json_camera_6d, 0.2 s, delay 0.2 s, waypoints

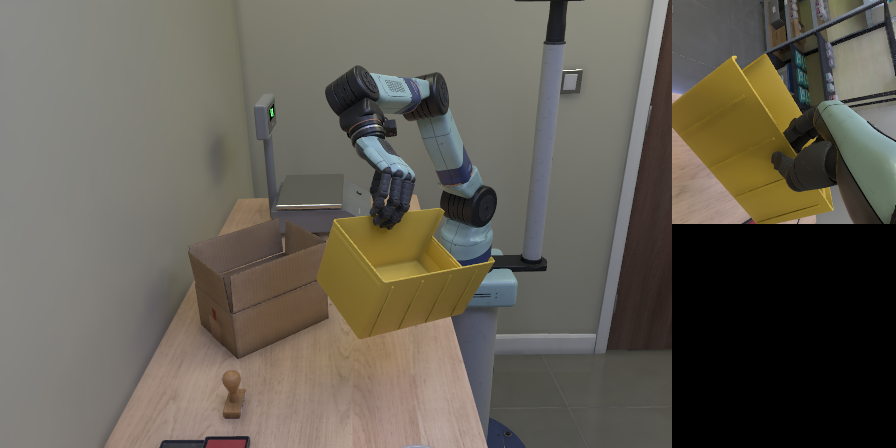R 80 -7 965, -22 97 6, 76 21 -61, 0, tips 19 46 121, 21 57 125, 5 55 124, -13 54 122, -28 53 109. Camera 682, -4 -92 -39
{"arm": {"position": [0.080, -0.007, 0.965], "rotation": [0.611, 0.088, 0.786, 0.761, 0.207, -0.615], "gripper": 0.000, "thumb": [0.019, 0.046, 0.121], "index": [0.021, 0.057, 0.125], "middle": [0.005, 0.055, 0.124], "ring": [-0.013, 0.054, 0.122], "little": [-0.028, 0.053, 0.109]}}

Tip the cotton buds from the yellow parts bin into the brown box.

{"arm": {"position": [0.037, -0.100, 0.958], "rotation": [0.526, 0.237, 0.817, 0.687, 0.448, -0.572], "gripper": 0.000, "thumb": [0.016, 0.072, 0.106], "index": [0.019, 0.033, 0.113], "middle": [0.005, 0.045, 0.118], "ring": [-0.012, 0.052, 0.121], "little": [-0.027, 0.054, 0.108]}}
